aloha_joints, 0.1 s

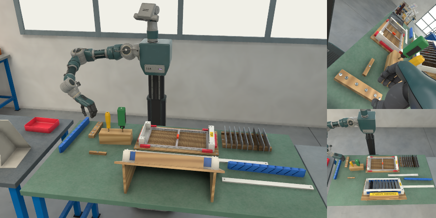R joints 25 85 -43 98 122 -69 -91, 384 -355 127, 1 2 -100, 1 100 2, 38, tips 15 20 125, 21 73 126, 4 73 125, -12 73 122, -28 76 110. Torso joints 803. Base. Camera 1886 313 926, -89 -12 -43, -13 99 0
[0.438, 1.478, -0.751, 1.707, 2.133, -1.199, -1.588, 0.39, 0.015, 0.020, 0.125, 0.021, 0.073, 0.126, 0.004, 0.073, 0.125, -0.012, 0.073, 0.122, -0.028, 0.076, 0.110, 0.803, 0.000, 0.000, 0.000]

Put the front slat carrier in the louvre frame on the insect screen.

[0.445, 1.474, -0.731, 1.530, 2.168, -1.313, -1.715, 0.39, 0.015, 0.021, 0.125, 0.021, 0.073, 0.126, 0.004, 0.073, 0.125, -0.012, 0.073, 0.122, -0.028, 0.076, 0.110, 0.803, 0.000, 0.000, 0.000]
